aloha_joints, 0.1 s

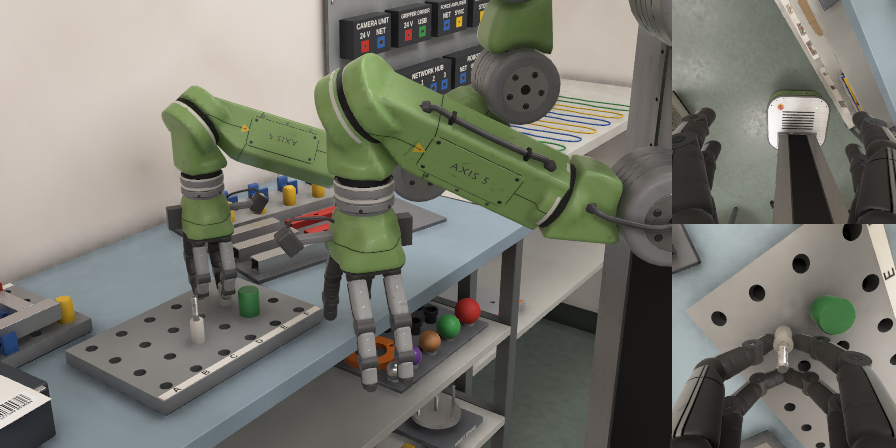R joints 10 -6 45 71 124 142 18, 492 -267 51, 0 0 -100, -11 99 0, 12, tips 19 -14 146, 18 14 146, -18 5 142, -18 -6 142. L joints -17 -50 94 72 111 158 -142, 373 110 154, 0 0 -100, 0 -100 0, 126, tips 18 74 147, 18 -74 147, -18 -74 147, -18 74 147. Torso joints 770. Base. Camera 603 868 606, -24 -90 -38, -96 26 -2
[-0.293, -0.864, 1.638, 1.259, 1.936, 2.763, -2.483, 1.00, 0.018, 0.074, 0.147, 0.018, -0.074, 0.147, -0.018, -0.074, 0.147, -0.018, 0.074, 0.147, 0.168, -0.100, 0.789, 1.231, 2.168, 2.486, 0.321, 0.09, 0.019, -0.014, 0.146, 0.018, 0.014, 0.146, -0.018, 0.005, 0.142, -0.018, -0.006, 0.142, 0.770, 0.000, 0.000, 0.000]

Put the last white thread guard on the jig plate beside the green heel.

[-0.293, -0.864, 1.638, 1.258, 1.936, 2.763, -2.483, 1.00, 0.018, 0.074, 0.147, 0.018, -0.074, 0.147, -0.018, -0.074, 0.147, -0.018, 0.074, 0.147, 0.168, -0.101, 0.789, 1.231, 2.169, 2.485, 0.322, 0.00, 0.019, -0.010, 0.145, 0.018, 0.008, 0.144, -0.018, 0.002, 0.141, -0.018, -0.002, 0.141, 0.770, 0.000, 0.000, 0.000]
